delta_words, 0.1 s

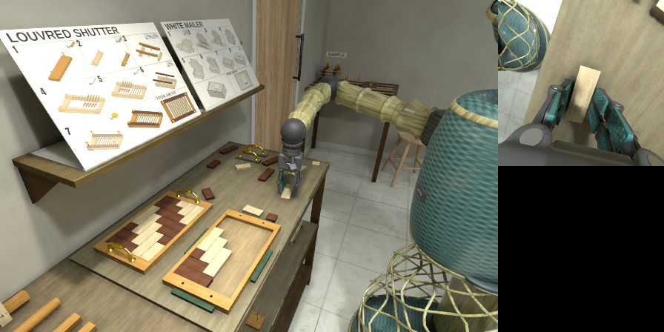R 151 597 940, -1 100 1, -95 -1 31, 41. Camera 634, 0 47 88, 100 0 0

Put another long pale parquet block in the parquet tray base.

R right 0 close 41
